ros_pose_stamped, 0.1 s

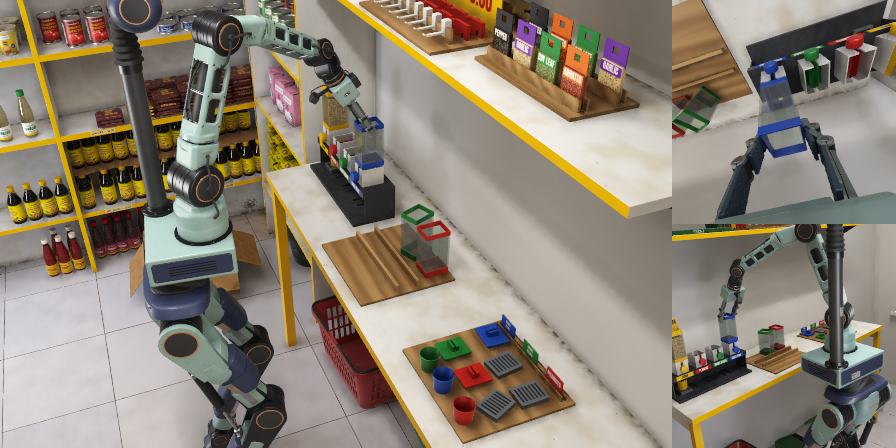R 538 258 301, 49 5 -87, -11 99 0, 57. Base. Camera 46 -1568 1226, 17 81 -56, 97 -23 -3
pose: {position: {x: 0.5383, y: 0.2577, z: 0.3007}, orientation: {x: -0.053, y: 0.965, z: 0.012, w: 0.257}}
gripper: {position: 0.0572}
base: {forward: 0.0000, left: 0.0000, turn_left: 0.000}

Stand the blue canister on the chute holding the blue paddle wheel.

pose: {position: {x: 0.5383, y: 0.2578, z: 0.2953}, orientation: {x: -0.054, y: 0.965, z: 0.012, w: 0.257}}
gripper: {position: 0.0515}
